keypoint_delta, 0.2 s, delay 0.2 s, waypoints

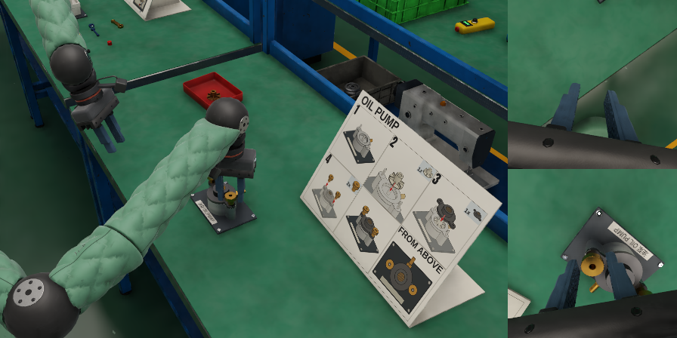R -63 892 1002, 0 100 0, -99 0 15, 34. L -337 830 1122, 32 94 -10, -31 0 -95, 32. Camera 966, -1 63 78, 100 1 0

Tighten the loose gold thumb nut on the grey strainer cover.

R500499499499499506498499493 L500500500499499500500499499
